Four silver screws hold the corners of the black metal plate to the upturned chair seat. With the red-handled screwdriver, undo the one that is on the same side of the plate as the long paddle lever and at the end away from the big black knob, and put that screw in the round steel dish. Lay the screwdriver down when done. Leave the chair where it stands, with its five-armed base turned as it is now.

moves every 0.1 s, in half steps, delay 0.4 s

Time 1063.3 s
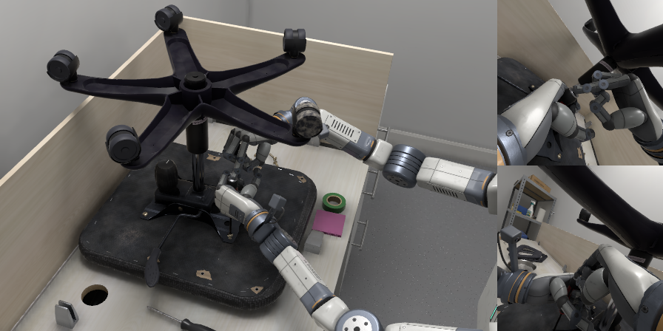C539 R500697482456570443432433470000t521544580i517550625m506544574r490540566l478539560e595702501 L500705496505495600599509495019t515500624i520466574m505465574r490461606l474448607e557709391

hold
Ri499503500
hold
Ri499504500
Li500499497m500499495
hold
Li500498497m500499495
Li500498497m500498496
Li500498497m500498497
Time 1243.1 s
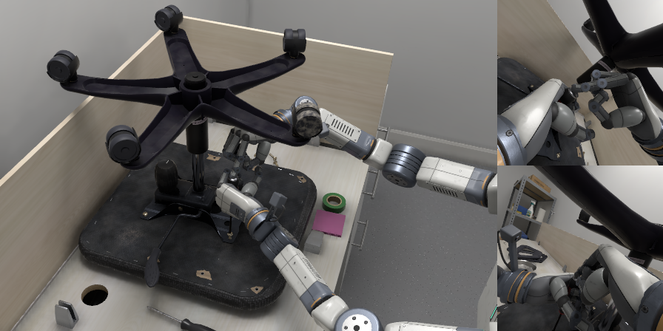C539 R500696482456570443432433470000t521544580i517550625m506544574r490540566l478539560e595701501 L500704497506495600599509495023t515501624i519463568m506464568r490461606l474448607e556708391

Lt500502500i503497500
R500502500
hold
Ri499503500
Lt500498500i498498497m501497498
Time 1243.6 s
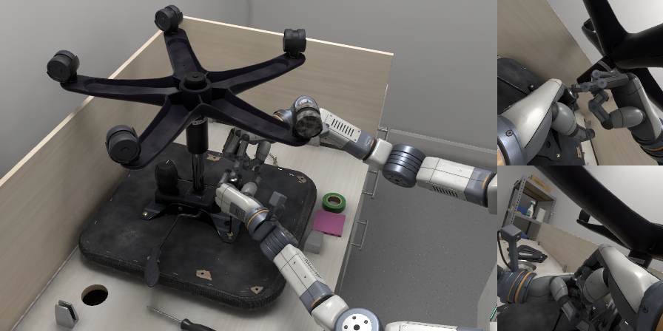C539 R500696482456570443432433470000t521544580i517551625m506544574r490540566l478539560e595701501 L500704497506495600599509495022t515500625i520463566m505464566r490461606l474448607e556708391

L498498501502492500500t500501500m502497498
L491498502502482500500i498498496
L487500501500474500500t500499500
Ri499502500 L485500501500468500500m500498497
L478500499500450500500i500499496m499498497
L470500497500432500500
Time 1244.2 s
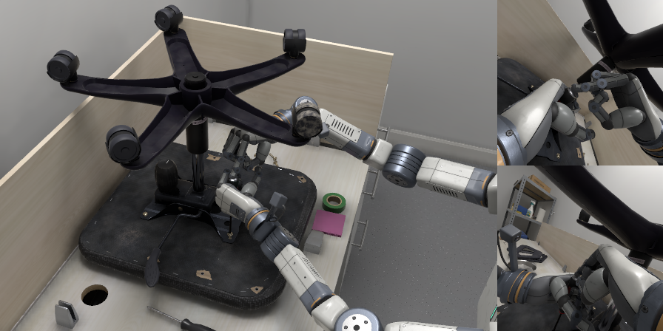C539 R500696482456570443432433470000t521544580i517551625m506544574r490540566l478539560e595702501 L500704497504495600600509497023t515500625i520462568m506463567r490461606l474448607e556708391

L473502493498434500500
L479502493500446500500
L485502492500460500500
L493502496500480500500
L497502497500494500500
